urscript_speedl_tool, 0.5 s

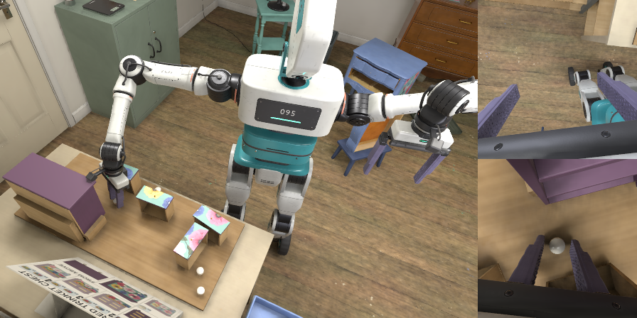R -390 1074 681, -11 99 -11, -69 0 72, 42. L 476 639 532, 0 100 0, -99 0 16, 128. Base. Camera 1106, 6 75 65, 100 -8 0

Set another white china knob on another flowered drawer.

speedl(in_tool([0.000, 0.000, 0.002, 0.00, 0.00, 0.00]), a=5) # right
rq_move(251) # right
speedl(in_tool([0.000, 0.000, 0.000, 0.00, 0.00, 0.00]), a=5) # left
rq_move(0) # left
set_base([0.000, 0.000, 0.000])
